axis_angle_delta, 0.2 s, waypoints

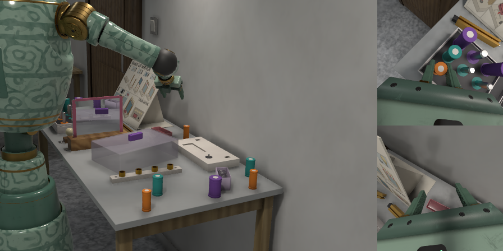R 563 -396 179, 67 0 -74, 1 -100 1, 73. L 547 208 96, 55 -15 -82, -25 -97 1, 27. Base. Camera -1317 -1070 634, 91 29 -28, 31 -95 3

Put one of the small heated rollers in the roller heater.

right position: 0.0 0.0 0.0
left position: 0.0 0.0 -1.0; gripper: 2.0
base: 0.0 0.0 0.0
